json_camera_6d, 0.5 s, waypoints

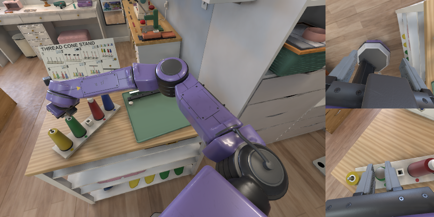R -416 14 610, -53 30 79, 50 -64 58, 24. L -459 266 314, 0 67 74, 23 -72 65, 94. Base. Camera 639, 0 -67 -74
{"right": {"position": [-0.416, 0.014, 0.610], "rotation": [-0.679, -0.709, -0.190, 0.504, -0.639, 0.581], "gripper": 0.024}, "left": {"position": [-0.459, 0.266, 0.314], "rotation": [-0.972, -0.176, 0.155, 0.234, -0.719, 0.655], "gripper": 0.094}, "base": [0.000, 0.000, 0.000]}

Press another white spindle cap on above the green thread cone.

{"right": {"position": [-0.415, 0.023, 0.621], "rotation": [-0.679, -0.709, -0.191, 0.504, -0.639, 0.581], "gripper": 0.000}, "left": {"position": [-0.459, 0.266, 0.314], "rotation": [-0.972, -0.176, 0.155, 0.234, -0.718, 0.655], "gripper": 0.094}, "base": [0.000, 0.000, 0.000]}
